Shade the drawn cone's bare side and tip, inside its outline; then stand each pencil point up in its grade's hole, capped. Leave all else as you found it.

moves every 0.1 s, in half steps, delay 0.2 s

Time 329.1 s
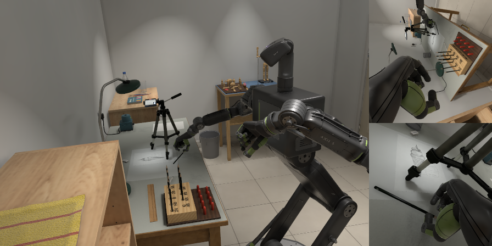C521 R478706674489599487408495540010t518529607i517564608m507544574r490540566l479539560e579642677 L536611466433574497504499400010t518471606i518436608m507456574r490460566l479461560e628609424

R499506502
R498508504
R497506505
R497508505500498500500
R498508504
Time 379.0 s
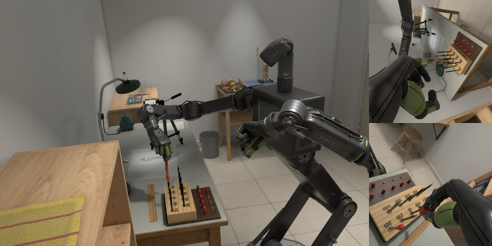C521 R466651546500600500560500420002t515539624i523555625m506558625r490543556l478542551e499620616 L536611466433574497504499400010t518471606i518436608m507456574r490460566l479461560e628608424

R501490498
R501484494
R500486496
hold
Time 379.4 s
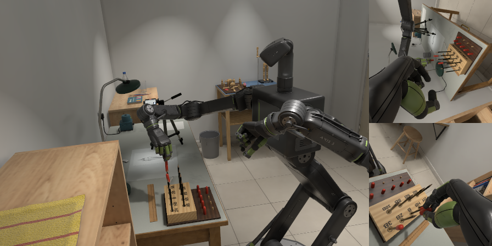C521 R466650546500600500560500420002t515539624i523555625m506558625r490543556l478542551e499620616 L536611466433574497504499400010t518471606i518436608m507456574r490460566l479461560e628609424

hold
hold
R502502505
R500506504498500499500
R500508504
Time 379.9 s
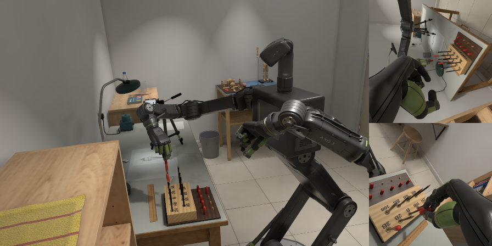C521 R466649545500600500560500420002t515539624i523555625m506558625r490543556l478542551e499619615 L536611466433574497504499400010t518471606i518436608m507456574r490460566l479461560e628609424

R499508506
R499508506
R499510506
R499510506
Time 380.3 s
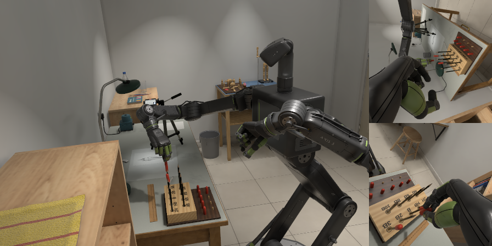C521 R466651546500600499560500420002t515539624i523555625m506558625r490543556l478542551e499620615 L536611466433574497504499400010t518471606i518436608m507456574r490460566l479461560e628609424

R499508506
R500508504
R500508504
R500508504
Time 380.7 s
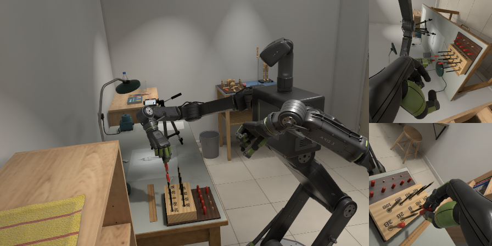C521 R465654547500600499560500420002t515539624i523555625m506558625r490543556l478542551e499622616 L536611466433574497504499400010t518471606i518436608m507456574r490460566l479461560e628609424

R500508504
R501510503
R501510503t499514495m500491496
R501510503
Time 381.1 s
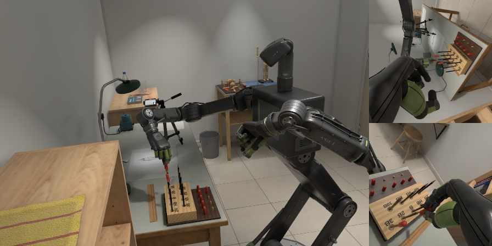C521 R465656547500600499560500420002t515539624i523555625m506558625r490543556l478542551e500623616 L536611466433574497504499400010t518471606i518436608m507456574r490460566l479461560e628609424

R504510502
R504510502
R501508503
R501508503
